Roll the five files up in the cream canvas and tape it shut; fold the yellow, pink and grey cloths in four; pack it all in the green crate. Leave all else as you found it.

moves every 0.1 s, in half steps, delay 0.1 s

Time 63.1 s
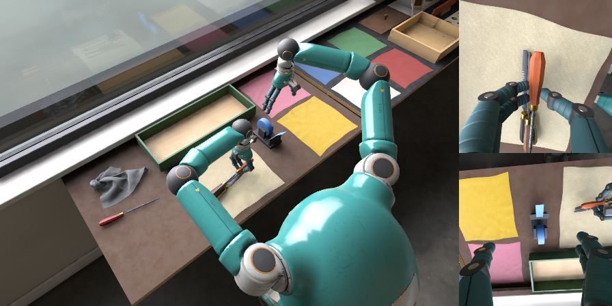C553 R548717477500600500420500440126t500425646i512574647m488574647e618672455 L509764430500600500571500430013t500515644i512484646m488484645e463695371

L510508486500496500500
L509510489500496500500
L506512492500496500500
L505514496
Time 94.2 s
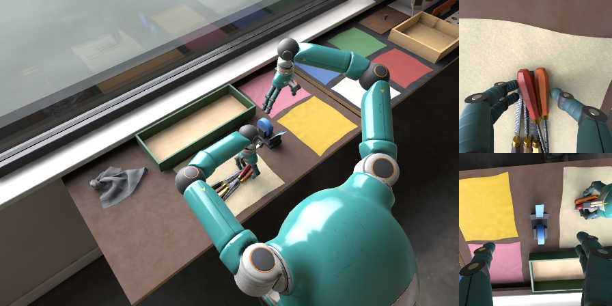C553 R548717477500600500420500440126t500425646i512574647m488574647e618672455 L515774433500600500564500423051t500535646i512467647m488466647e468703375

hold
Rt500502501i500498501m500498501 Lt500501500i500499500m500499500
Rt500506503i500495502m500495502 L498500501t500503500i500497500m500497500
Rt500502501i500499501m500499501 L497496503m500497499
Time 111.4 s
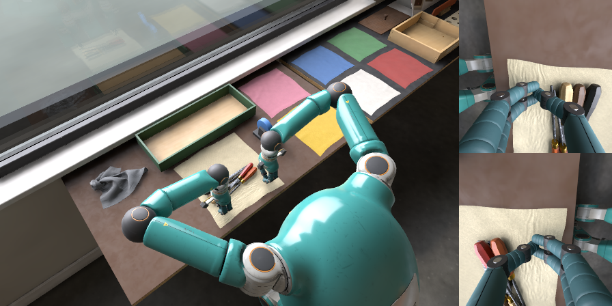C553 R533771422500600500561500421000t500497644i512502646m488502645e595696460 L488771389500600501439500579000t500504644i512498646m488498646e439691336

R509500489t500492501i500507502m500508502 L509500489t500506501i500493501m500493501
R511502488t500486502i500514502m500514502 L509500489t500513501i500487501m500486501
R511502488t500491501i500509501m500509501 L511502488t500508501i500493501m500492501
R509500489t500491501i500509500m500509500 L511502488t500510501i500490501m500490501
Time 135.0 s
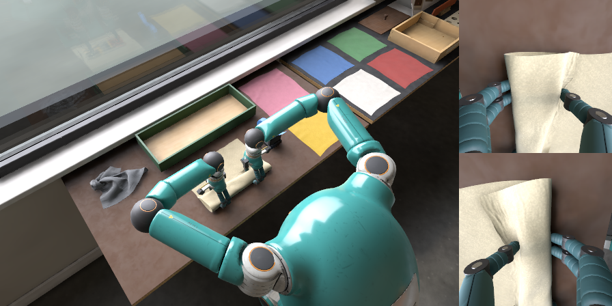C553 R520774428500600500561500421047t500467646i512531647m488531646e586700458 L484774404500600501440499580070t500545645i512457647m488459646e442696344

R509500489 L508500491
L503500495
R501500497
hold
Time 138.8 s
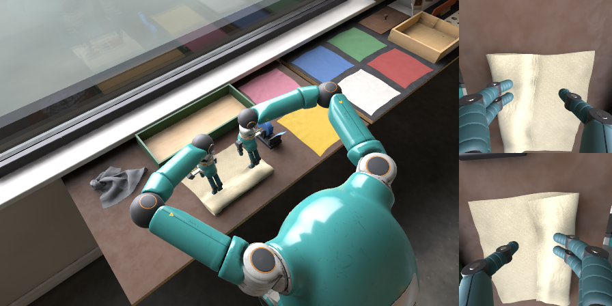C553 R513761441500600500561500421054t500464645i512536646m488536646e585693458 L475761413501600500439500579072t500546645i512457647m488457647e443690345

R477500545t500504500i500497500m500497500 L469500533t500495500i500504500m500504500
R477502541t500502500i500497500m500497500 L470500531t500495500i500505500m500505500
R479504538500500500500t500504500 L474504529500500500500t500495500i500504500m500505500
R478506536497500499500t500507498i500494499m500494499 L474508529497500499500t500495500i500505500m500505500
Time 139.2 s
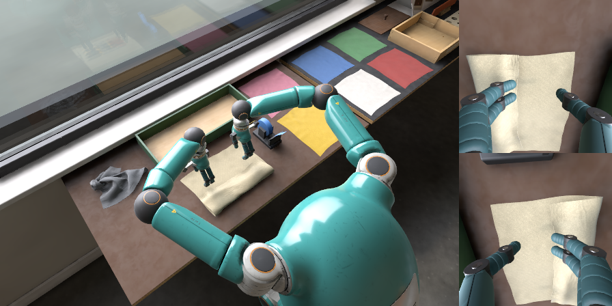C553 R508761451501600500561499421048t500468645i512533647m488533647e581695457 L468761420501600500439501580062t500541645i512462647m488462647e445692349

R480510536497500499500t500502500i500499500m500499500 L474512529t500495500i500505500m500504500
R480514536497500499500t500504499i500496499m500496499 L473514528497500499500t500495500i500505500m500505500
R480518536t500500501i500500501m500499500 L473516528t500495500i500505500m500505500
R479518534499500498500t500504500i500497500m500497500 L476518529499500498500t500495500i500505500m500505500
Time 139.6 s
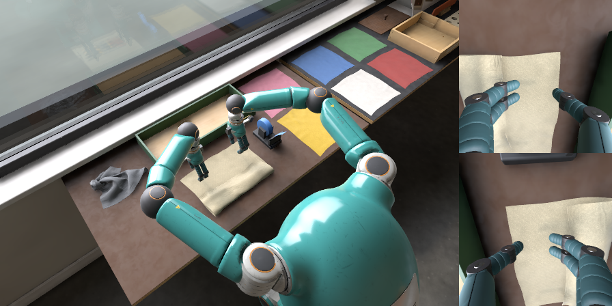C553 R503763459502600497561497421040t500472645i512529646m488529646e576698455 L462763427502600498439503580051t500535645i512467647m488467647e447695354

R483518531499500498500t500500501i500500501m500500501 L477518526t500495500i500504500m500504500
R485516526499500498500t500504499i500496499m500497500 L482516523498500501500t500495500i500504500m500504500
R488514521t500500501i500499500m500499500 L487514517498500501500t500496499i500503499m500503499
R492508513500500500500t500498500i500499500m500498500 L490508509t500492498i500507498m500507498
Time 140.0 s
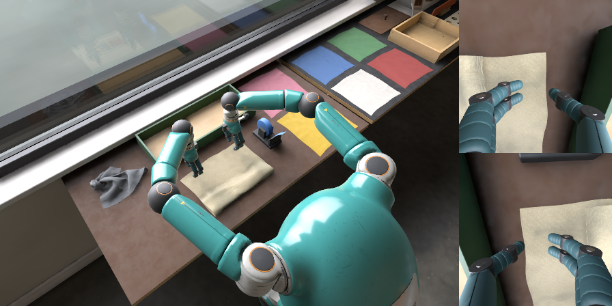C553 R500767466503600496561495421036t500474645i512527646m488528646e570701452 L457767432503600496439505579040t500529645i512472647m488472647e451698360

L495504504t500499500i500502500m500501500
R500500500 Li500499501
hold
hold
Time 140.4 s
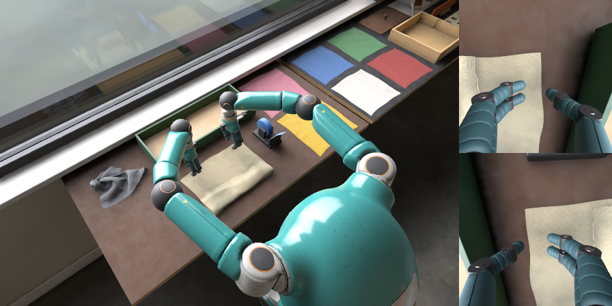C553 R499768467504600496561494421036t500473645i512527646m488526646e568702451 L456768434503600496439505579033t500526645i512476646m488475646e452699361

R500502500 L500502500i500499500m500499500
R502506499 L501506497
R501510497t500503500i500497500m500497500 L501510497
R501514497t500501500i500498500m500499500 L501512497i500501500
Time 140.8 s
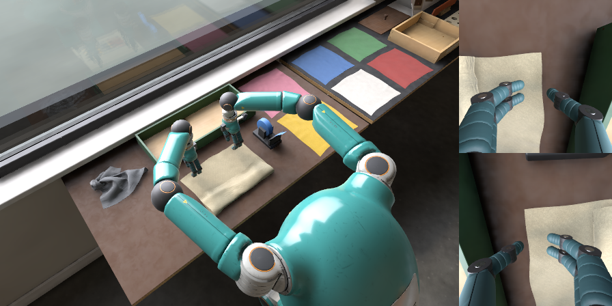C553 R499769467504600496561495421036t500473645i512526646m488526646e569702451 L456769433503600496440505579035t500527645i512474647m488474646e452700361

R503516497t500503500i500498500m500498500 L503514497t500499500m500501500
R503516497t500500501i500500501m500500501 L503516497t500500501m500501500
R503514497i500500501m500501500 L501516497t500496499i500503499m500503499
R503514495t500499500i500501500m500501500 L501514497t500499500i500501500m500501500
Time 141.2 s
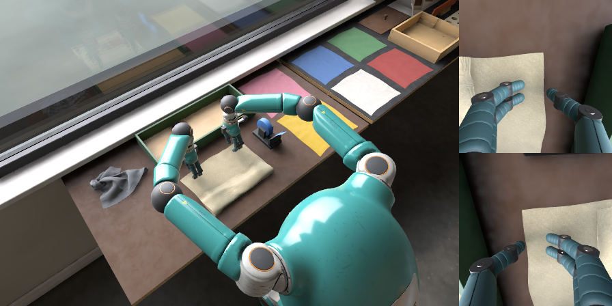C553 R499772467503600496561495421033t500475646i512525647m488524647e569704452 L457772433503600496439505579034t500526646i512475647m488475646e452701361

R501512497i500500499 L501510497
R502508499 L501508497i500499500
hold
hold
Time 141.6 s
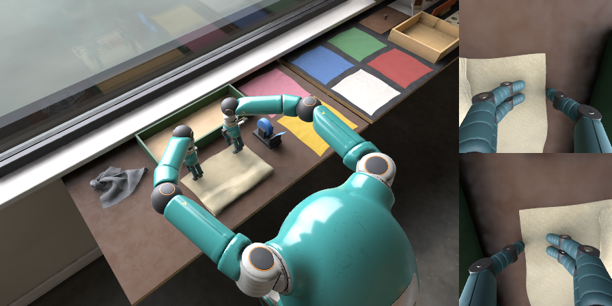C553 R500774466503600496561495421034t500474645i512525646m488525647e570705452 L457774432503600496439505579032t500525645i512476647m488475646e452702360

R500500500
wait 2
R500502500 L500502500
R500506500 L502504499
R500506500 L502506499
R500506500 L500506500t500501500
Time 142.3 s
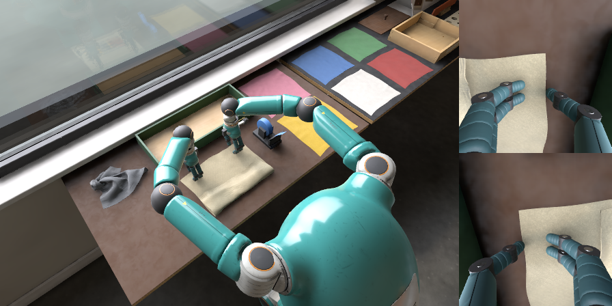C553 R500775466503600496561495421034t500474645i512525646m488525647e570705452 L457774432503600496439505579033t500525645i512475646m488475646e451702360

R500506500 L500506500
hold
R501506497 L502506499
Lt500502501
R500508500t500500501 L500508500
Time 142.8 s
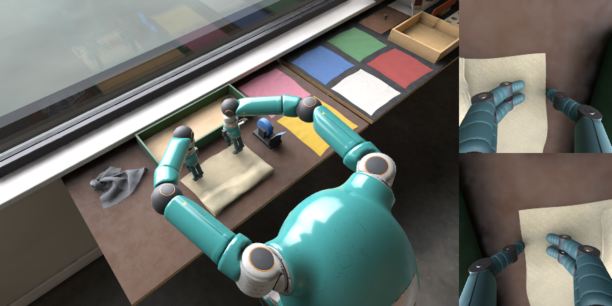C553 R500775466503600496561495421033t500474645i512525646m488525647e570705452 L457775432503600497439504579032t500525645i512475646m488475646e451703360

Rt500502501i500498501m500498500
R501506497t500502500i500498500m500497500 L501506497t500498500i500503500m500503500
R503508495t500507498i500494499m500493499 L503506497t500494499i500506499m500506499
R504508494t500513496i500490497m500490497 L505508496t500488496i500510497m500510497
R504506494i500492498 L504506494t500487496i500510497m500510497
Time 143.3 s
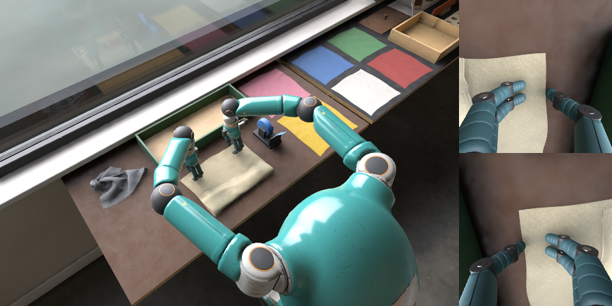C553 R500775466503600497561496421029t500476645i512522646m488522646e570705452 L457775432503600497439504579029t500524645i512478646m488478646e451702360

R505502496t500511497i500491498m500491498 L502504493t500488497i500509498m500509498
R503502497t500506499i500495499 L501502496t500491497i500508498m500507498
R503504497i500496500 L501504497t500494499i500506499m500506499
Rm500497500 L501504497t500497500m500504500
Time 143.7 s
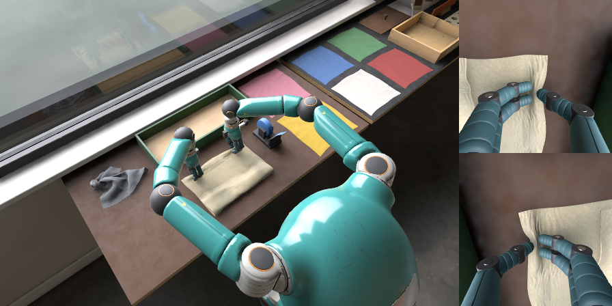C553 R501776465503600496561495421005t500490641i512512644m488512644e571706452 L458775431503600496440505580004t500509641i512488644m488488643e451703360

R501504497t500501501 L501506496t500499501i500503500m500502501
R503506495t500502500i500498500m500497500 L503506495t500498500i500503500m500503500
Rt500503500i500498500 Lt500498500
R503506497t500502500 L503508495m500502500
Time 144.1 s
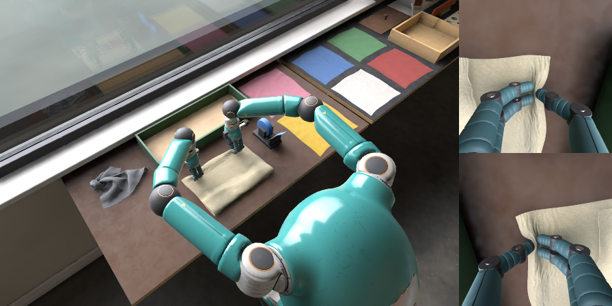C553 R501776464503600496561495421003t500490642i512510644m488510644e571706453 L459775431503600497439505579002t500509642i512489644m488491644e450703359

Lt500499500i500502500m500501500
Rt500500501i500500501m500500501 Lt500500501i500501501m500500501
Rt500499501i500501501m500501501 Lt500501502i500500501m500499501
Rt500498502i500502502m500502502 L499508498t500502502i500499501m500499501
Rt500497502 Lm500499501
Ri500503501 Lt500503502i500499501m500499501
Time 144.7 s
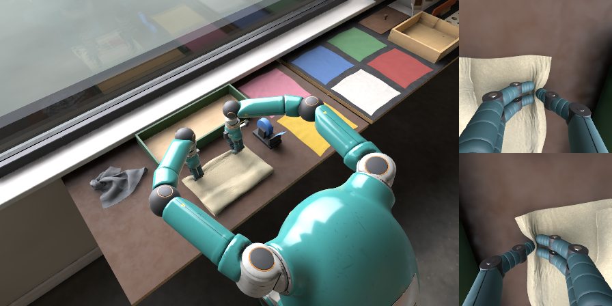C553 R501776464503600496561495421002t500490643i512509645m488510645e572705453 L459775430503600497439505579002t500509643i512490645m488490645e450702359

Rt500498501i500501501m500500501
R502506499t500502500i500499500m500498500 L499508498t500499500i500502499m500503499
Rt500506498i500495498m500495498 L501506497t500494498i500506498m500507498
R504506499t500513494i500490496m500489496 L503506495t500487494i500512495m500512495
Rt500518491i500486494m500485494 Lt500484492i500515494m500514494
R502504499 Lt500485492m500514493
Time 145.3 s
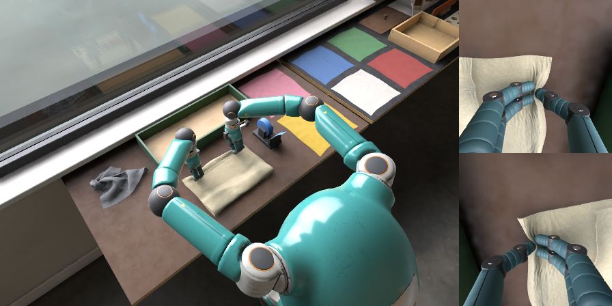C553 R501776463503600496561495421000t500493643i512507644m488507644e572705453 L459775430503600496440505580000t500507642i512491645m488491645e450702358

Lt500485492
Rt500516491m500487494 Lm500515493
Ri500488494 Li500514494
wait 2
R501502502 L499502498
R500498500503500501500 L499500498503500501500
R502492499 L502494499
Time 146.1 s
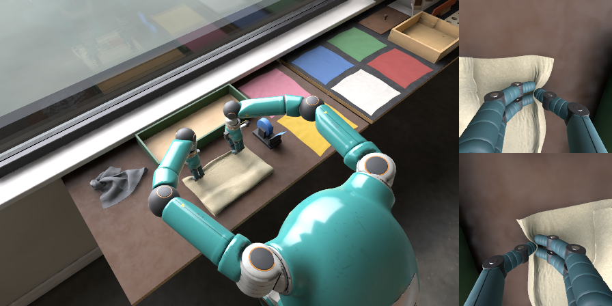C553 R502776463503600496561495421000t500493643i512506644m488506644e572705453 L460775430503600496440505579000t500506642i512492645m488491645e450702358

R501486497503500503500 L501488497503500503500
R501478496506500504500 L503482497506500504500
R504474492 L506476494t500485492
R507468489503500501500 L510470491503500501500
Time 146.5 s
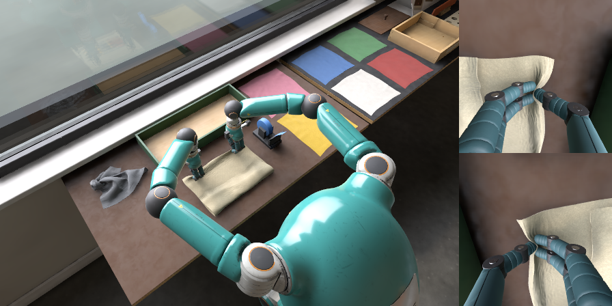C553 R502773462501600499561499421000t500493643i512506644m488506644e575703454 L460772429501600499439501580000t500506642i512492645m488491645e448700356

R510462486 L511466488
R515458482 L513460483
R518456477 L516456478
R521458474 L519460473t500485492
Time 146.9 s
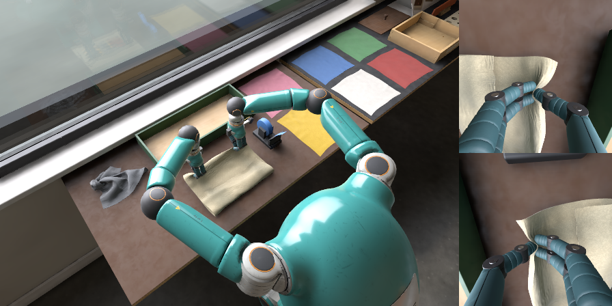C553 R504765459500600500561500421000t500493643i512506644m488506644e578698456 L462765427500600501439499580000t500506642i512493645m488492645e447695353

R524462471 L521464472
R528462468 L524466469
R528462464 L527468466
R531470459 L530472461
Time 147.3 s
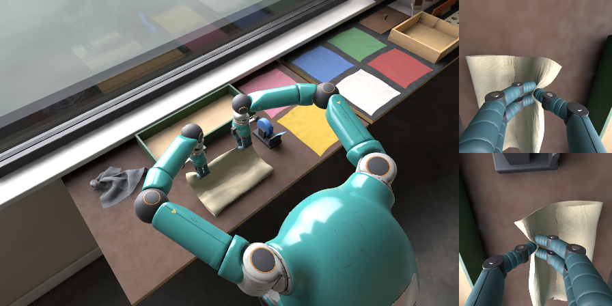C553 R509755453500600500561500421000t500493643i512506644m488506644e584693457 L467756420500600501439499580000t500506642i512493645m488492645e444690348

R535476457 L531480459
R535486457 L531488459
R536496455 L533496458
R537502452 L533502458e492490482
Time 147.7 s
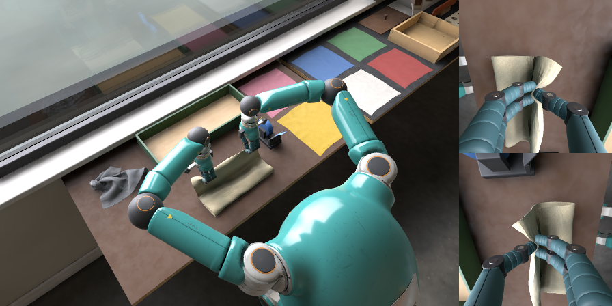C553 R516750443500600501561501421000t500493643i512506644m488506644e589689458 L474752411500600501439499579000t500506642i512493645m488492645e442687343

R537504452e511498501 L533504458e496488482
R537504457e515492501 L533504458
R535508459 L531506461
R530510463 L527510466
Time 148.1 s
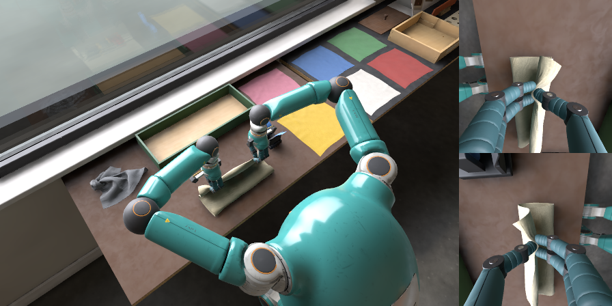C553 R524751433500600501561500421000t500493643i512506644m488506644e594688459 L481752402500600501439499580000t500506642i512493645m488492645e441685338

R528518464 L525516467
R526524469 L523522467497500499500
R524526471 L522526472
R521526474 L519526475
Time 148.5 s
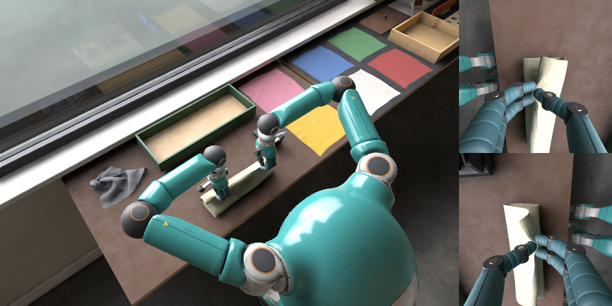C553 R530754425500600501561500421000t500493643i512506644m488506644e596689459 L486756395500600501439499580000t500506642i512493645m488492645e440686336

R520526477 L518524477
R516524478 L515522481
R515522481 L513518483
R513522483 L510518486
